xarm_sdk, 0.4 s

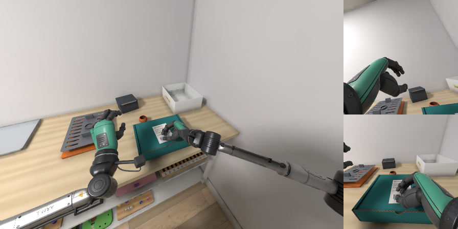R 509 -20 79, 19 68 -71, 96 1 26, 9, tips 16 35 124, 23 59 125, 7 59 125, -10 40 66, -21 39 60. L 502 151 191, 94 -6 -33, -33 -32 -89, 30, tips 15 -25 125, 24 -69 125, 6 -69 125, -10 -40 66, -21 -39 60. Base. Head -6 30. Camera 149 -9 479, 79 -9 -61, -10 -99 1
right.set_servo_cartesian([508.6, -19.6, 79.1, 159.5, -41.1, 104.2])
right.set_gripper_position(76)
right.move_thumb(15.5, 35.2, 123.7)
right.move_index(23.2, 58.7, 124.8)
right.move_middle(6.6, 58.8, 125.1)
right.move_ring(-9.7, 40.1, 66.0)
right.move_little(-21.4, 39.0, 59.6)
left.set_servo_cartesian([502.1, 150.9, 191.4, -110.2, -18.6, -87.1])
left.set_gripper_position(261)
left.move_thumb(15.4, -24.6, 124.6)
left.move_index(23.6, -68.9, 125.0)
left.move_middle(6.3, -69.3, 125.2)
left.move_ring(-9.6, -40.3, 65.8)
left.move_little(-21.5, -39.0, 59.7)
base.move(0.0, 0.0, 0.0)
head.move(-5.8, 29.9)

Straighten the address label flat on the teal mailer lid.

right.set_servo_cartesian([507.1, -19.6, 77.6, 160.0, -40.9, 103.9])
right.set_gripper_position(205)
right.move_thumb(9.6, 21.2, 125.8)
right.move_index(23.3, 62.7, 125.8)
right.move_middle(6.5, 62.7, 125.5)
right.move_little(-21.1, 39.1, 59.2)
left.set_servo_cartesian([503.0, 150.7, 191.1, -110.3, -18.5, -87.0])
left.set_gripper_position(297)
left.move_thumb(15.4, -21.1, 124.6)
left.move_index(23.6, -72.4, 124.9)
left.move_middle(6.3, -72.4, 125.2)
left.move_ring(-9.6, -40.3, 65.4)
left.move_little(-21.3, -39.0, 59.4)
head.move(-5.8, 30.0)
